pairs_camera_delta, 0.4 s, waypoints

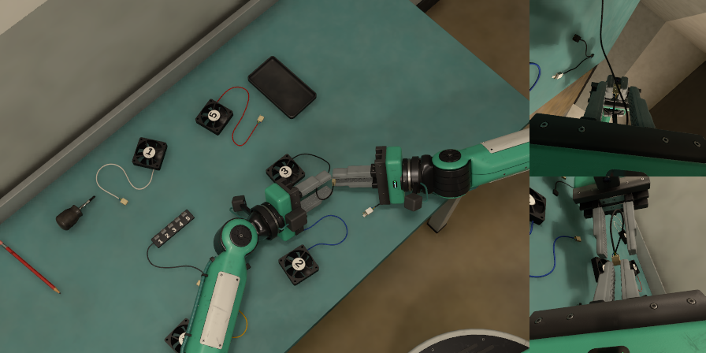R 144 1 1483, -97 3 24, -19 -72 -67, 9. L 114 16 1472, 80 -48 37, -12 -73 -68, 30. Base. Camera 1489, -4 -36 -93

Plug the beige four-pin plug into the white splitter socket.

R: position x=+0 y=-2 z=+1 rotation rx=-0.4 ry=-1.7 rz=+0.2 grip=-9 | L: position x=+2 y=-1 z=+0 rotation rx=-0.1 ry=+1.0 rz=-2.0 | base forward=+0 left=+0 turn_left=+0.0
